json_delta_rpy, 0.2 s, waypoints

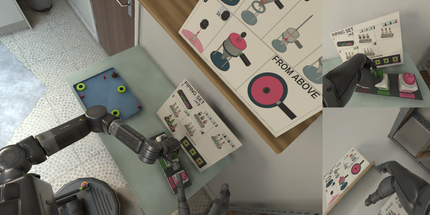R 531 -122 553, 63 77 11, 73 -63 26, 96, tips 15 -12 123, 21 106 124, 4 106 125, -13 107 122, -28 104 102. L 606 12 181, 14 -31 -94, -91 -41 0, 8, tips 15 -32 124, 15 -65 125, 7 -46 63, -10 -43 56, -22 -42 51. Base. Camera 359 -83 1067, 30 34 -89, 88 -45 13

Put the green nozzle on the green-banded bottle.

{"right": {"position": {"x": 0.0, "y": 0.2, "z": 0.0}}, "left": {"position": {"x": -3.0, "y": -1.8, "z": -8.3}, "rotation": {"roll": 0.4, "pitch": 1.0, "yaw": 0.0}, "grip": 0.00, "thumb": {"thumb_x": 1.6, "thumb_y": -11.1, "thumb_z": -3.0}, "index": {"index_x": 1.2, "index_y": 9.1, "index_z": -2.1}, "middle": {"middle_x": 0.0, "middle_y": 0.0, "middle_z": -0.1}, "ring": {"ring_x": -0.5, "ring_y": 0.5, "ring_z": 0.7}, "little": {"little_x": 0.4, "little_y": 0.0, "little_z": -0.1}}, "base": {"forward": 0.0, "left": -0.1, "turn_left": 0.0}}
